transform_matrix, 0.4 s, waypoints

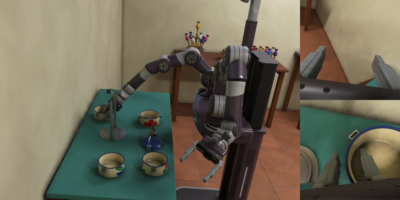R 670 -161 40, 62 32 -71, 47 -88 0, 42. L 213 567 252, 65 65 -40, 76 -55 34, 94. Base. Camera 365 1375 877, 2 -91 -42, -100 -4 5
right matrix: 0.629 0.466 0.622 0.670 0.335 -0.885 0.324 -0.161 0.701 0.005 -0.713 0.040; gripper: 0.042
left matrix: -0.002 0.763 0.647 0.213 0.520 -0.551 0.652 0.567 0.854 0.338 -0.396 0.252; gripper: 0.094
base: 0.000 0.000 0.000

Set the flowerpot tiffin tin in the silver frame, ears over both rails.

right matrix: 0.628 0.473 0.618 0.670 0.341 -0.881 0.328 -0.161 0.700 0.005 -0.715 0.040; gripper: 0.000
left matrix: -0.003 0.762 0.647 0.213 0.520 -0.552 0.652 0.567 0.854 0.339 -0.394 0.252
